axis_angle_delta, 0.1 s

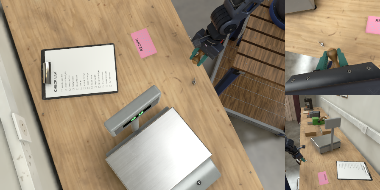R 475 380 986, 16 39 -91, 93 -37 0, 30. Camera 510 882 2115, 9 -24 -97, -92 -38 1

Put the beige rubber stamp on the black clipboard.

position: 2.0 0.9 0.1; gripper: 2.6
